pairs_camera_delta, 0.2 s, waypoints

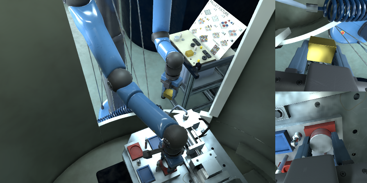R 117 280 835, 0 63 78, 39 72 -58, 43. L 165 8 1111, 1 66 76, -78 -47 41, 50. Base. Camera 1252, 0 -63 -78

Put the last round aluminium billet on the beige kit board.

R: position x=+0 y=-2 z=-2 grip=-12 | L: position x=+0 y=-1 z=-1 rotation rx=-0.1 ry=+0.2 rz=+0.0 grip=-13 | base forward=+0 left=+0 turn_left=+0.0
